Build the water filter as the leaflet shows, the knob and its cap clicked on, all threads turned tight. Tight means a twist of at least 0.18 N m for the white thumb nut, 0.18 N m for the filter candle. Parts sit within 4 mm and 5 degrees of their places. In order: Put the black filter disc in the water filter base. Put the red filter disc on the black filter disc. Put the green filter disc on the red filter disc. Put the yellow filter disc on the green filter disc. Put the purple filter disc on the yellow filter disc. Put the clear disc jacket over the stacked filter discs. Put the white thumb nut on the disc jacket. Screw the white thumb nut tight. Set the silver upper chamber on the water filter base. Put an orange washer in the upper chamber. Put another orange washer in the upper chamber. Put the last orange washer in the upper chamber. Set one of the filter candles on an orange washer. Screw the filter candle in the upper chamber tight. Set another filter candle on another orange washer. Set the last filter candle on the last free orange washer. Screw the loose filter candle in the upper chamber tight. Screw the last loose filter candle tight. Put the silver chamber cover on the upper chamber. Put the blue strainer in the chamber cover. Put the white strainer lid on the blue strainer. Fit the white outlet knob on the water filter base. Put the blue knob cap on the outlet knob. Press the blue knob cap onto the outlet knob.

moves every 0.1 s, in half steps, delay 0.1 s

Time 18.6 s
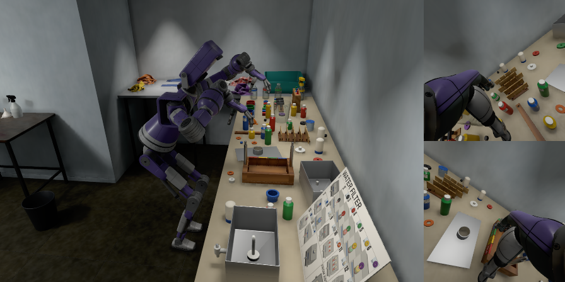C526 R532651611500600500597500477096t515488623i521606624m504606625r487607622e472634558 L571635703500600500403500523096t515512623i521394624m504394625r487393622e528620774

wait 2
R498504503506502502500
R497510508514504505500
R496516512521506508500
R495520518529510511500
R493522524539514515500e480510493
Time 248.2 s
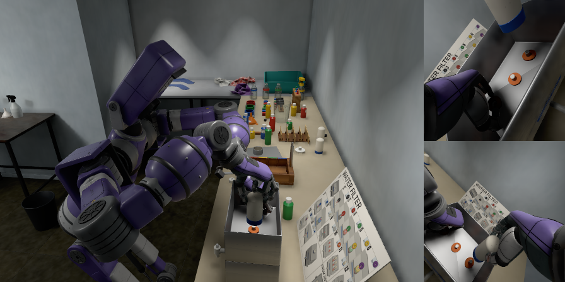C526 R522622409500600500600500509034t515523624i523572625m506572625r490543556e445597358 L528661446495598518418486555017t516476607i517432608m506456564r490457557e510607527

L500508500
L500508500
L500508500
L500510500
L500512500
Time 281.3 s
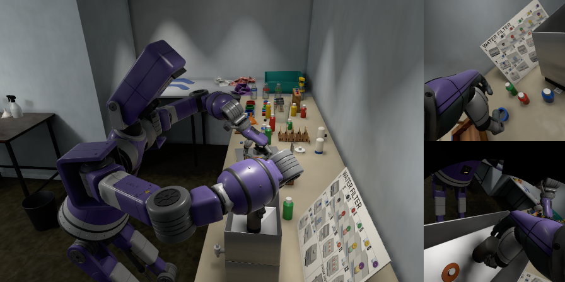C526 R525644427500600501458499591046t515516625i524577626m506577626r490540566e473605376 L539648508500600501406500533023t517480606i517427608m506456574r490460566e483609584

R500500500
hold
hold
R501502498
hold
hold
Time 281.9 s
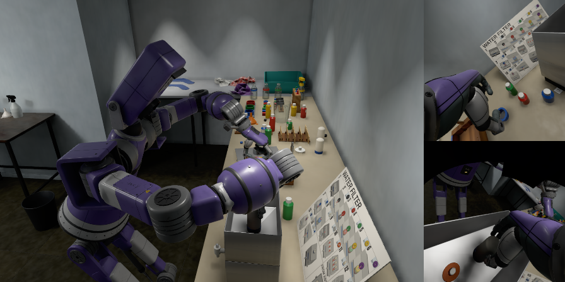C526 R525645427499600500458500591046t515516625i524577626m506577626r490540566e473605376 L539648508500600501406500533023t517480606i517427608m506456574r490460566e483609584

hold
R498500499500502500500t500506500i500494500m500494500
R500500500500506500500t500511500m500489500
R500500500500512500500t500507500i500494500m500494500
R500500500500526500500t500500499i500498500m500498499
R501502498500558500500t501515496i499492498m500492496r500500499e457494460
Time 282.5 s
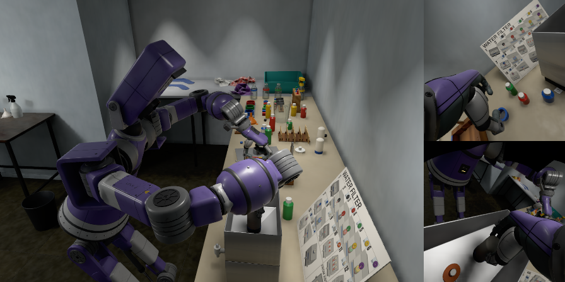C526 R525645427499600500465500594037t515521625i524573626m506573627r490540566e471605374 L539648508500600501406500533023t517480606i517427608m506456574r490460566e483609584

R500502497500588500500t503530491i498485496m500485494r500500497
R500500497500602500500t504540485i497479494m499480492
R498498499501606498500t505538486r500500497e432482455
R500498500501604498500t505538485i497479494m499480492r500500497
R500498500501596498500e453466480
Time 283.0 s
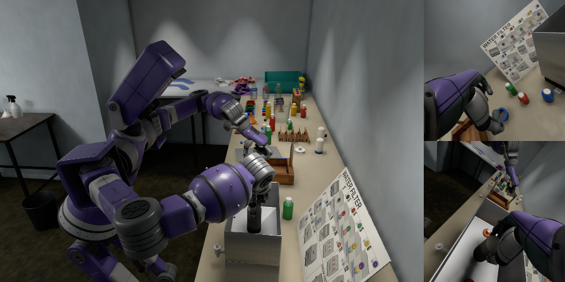C526 R525645427499600500546501589034t514523624i524572625m505572625r490540562e455601362 L539649508500600501406500533023t517480606i517427608m506456574r490460566e483609584

R500498500501592498500r500500497
R499500502501588498500
R499500502502592501500r500501497
R499500502502600501500
R502500501500604500500
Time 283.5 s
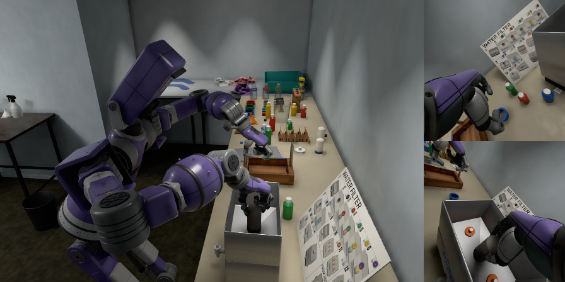C526 R524645427499600500597501524033t515523624i523572625m505572625r490541558e454594363 L539649508500600501406500533023t517480606i517427608m506456574r490460566e483609584

R502500501500608500500t505537486m500480493r500501499
R502498501500598500500
R502498501498574499500
R500498500497554500500t504535486i498480494m500482493r499501499e539484542
R500498500499546502500t504534487i498481494
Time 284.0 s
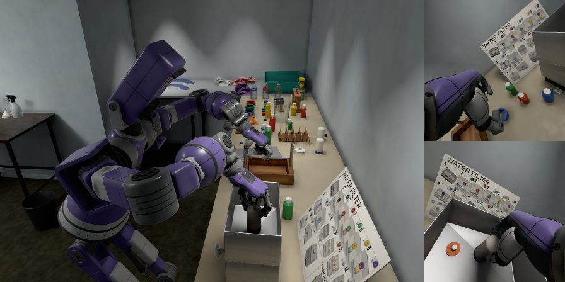C526 R525645427501600500583500445033t515523624i523572625m505571625r490542557e467589375 L539649508500600501406500533023t517480606i517427608m506456574r490460566e483609584

R500498500500546500500t504533488i498482495m500483494r500501499
R502498501500544500500e526490533
R500498500499544502500e525484537
R499500502499542502500e519470540
R500500500500542500500e515464542
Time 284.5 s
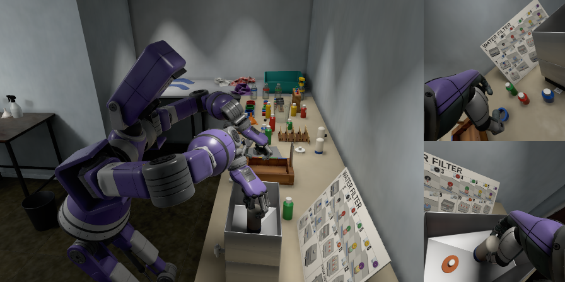C526 R525645427500600500554500416034t514523624i524572625m506571626r490543556e474584385 L539648508500600501406500533023t517480606i517427608m506456574r490460566e483609584

R500498500500544500500e513468541
R502498501500544500500e514476539
R502498501500544500500
R500498500500542500500e512482538
R500498500500542500500e508478537
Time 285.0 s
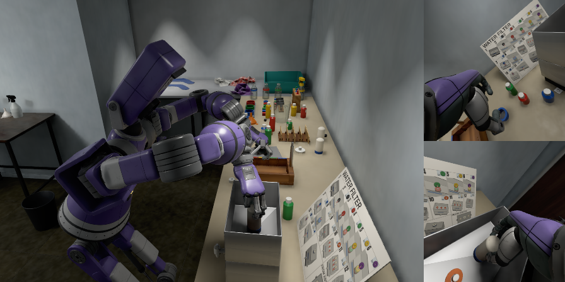C526 R525645427500600500516500401034t514523624i524572625m506571626r490543556e478578395 L539648508500600501406500533023t517480606i517427608m506456574r490460566e483609584

R500498500500542500500
R500498500500542500500e510488534
R500498500500542500500
R500498500500544500500
R500498500499544502500e510502524
